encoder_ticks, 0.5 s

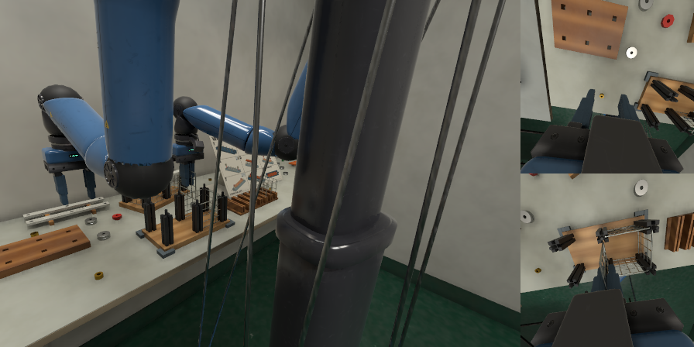R joints -39 11 96 0 -108 25, 406 51 175, 0 0 -100, 25 -97 0, 6. L joints 20 -2 114 0 -112 -5, 390 331 182, 0 0 -100, 26 -97 0, 45. Torso joints 820. Base. Camera -306 280 439, 77 -56 -30, -57 -82 7
1599,2178,3146,2045,819,2329,6,2278,2023,3348,2045,771,1986,45,820,0,0,2048

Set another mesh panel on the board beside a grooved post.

1599,2165,3053,2045,926,2329,0,2278,2023,3348,2045,771,1986,45,820,0,0,2048
